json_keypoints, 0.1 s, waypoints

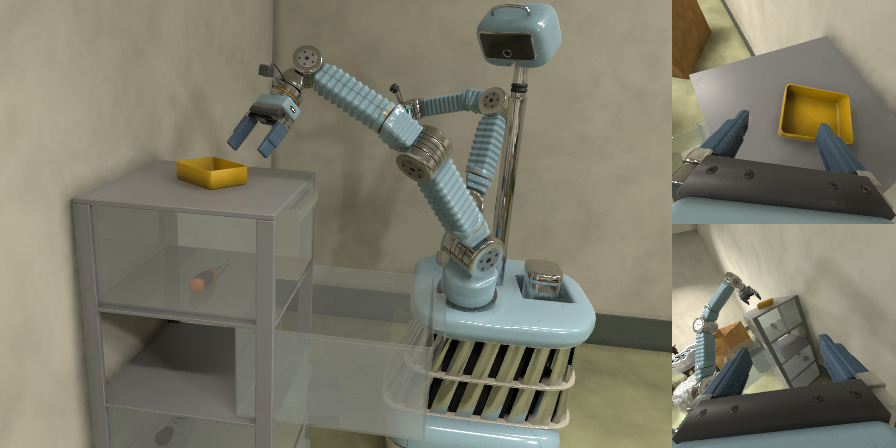R 365 -308 944, 50 86 -7, 84 -50 -19, 94. L 566 485 962, 41 57 -71, 81 -59 0, 94. Camera 198 1678 1175, 14 -95 -29, -99 -16 4
{"right": {"points": [304.7, -411.7, 952.6, 316.5, -279.4, 954.8, 412.7, -336.7, 933.6]}, "left": {"points": [516.7, 416.5, 1047.9, 612.0, 451.2, 962.2, 519.6, 518.0, 962.3]}}

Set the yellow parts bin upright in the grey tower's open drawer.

{"right": {"points": [304.5, -411.6, 952.5, 316.3, -279.3, 954.8, 412.5, -336.6, 933.6]}, "left": {"points": [524.7, 426.5, 1039.3, 602.4, 471.1, 951.3, 542.5, 514.4, 951.4]}}
